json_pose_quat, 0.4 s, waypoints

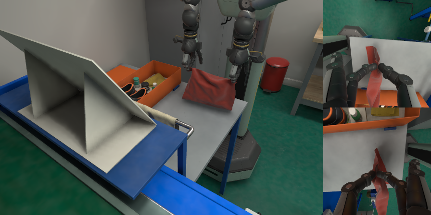R 433 -110 211, 1 0 -100, -100 0 -1, 0, tips 0 -12 144, 23 83 144, 0 5 144, -23 78 145. L 429 117 210, 0 -1 -100, 100 0 0, 0, tips 0 11 144, 23 -87 141, 0 -7 145, -23 -89 140. Base. Camera 1274 372 711, -62 -49 -61, -59 80 -5
{"right": {"position": [0.433, -0.110, 0.211], "rotation": [0.002, -0.706, 0.708, -0.002], "gripper": 0.000, "thumb": [0.000, -0.012, 0.144], "index": [0.023, 0.083, 0.144], "middle": [0.000, 0.005, 0.144], "ring": [-0.023, 0.078, 0.145]}, "left": {"position": [0.429, 0.117, 0.210], "rotation": [0.002, 0.705, 0.709, -0.004], "gripper": 0.000, "thumb": [0.000, 0.011, 0.144], "index": [0.023, -0.087, 0.141], "middle": [0.000, -0.007, 0.145], "ring": [-0.023, -0.089, 0.140]}, "base": [0.000, 0.000, 0.000]}

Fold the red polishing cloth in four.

{"right": {"position": [0.465, -0.111, 0.185], "rotation": [0.003, -0.706, 0.708, -0.003], "thumb": [0.000, -0.005, 0.141], "index": [0.023, 0.088, 0.140], "middle": [0.000, -0.002, 0.141], "ring": [-0.023, 0.079, 0.145]}, "left": {"position": [0.462, 0.117, 0.185], "rotation": [0.003, 0.705, 0.709, -0.004], "thumb": [0.000, 0.005, 0.141], "index": [0.023, -0.089, 0.140], "middle": [0.000, 0.001, 0.141], "ring": [-0.023, -0.090, 0.140]}}
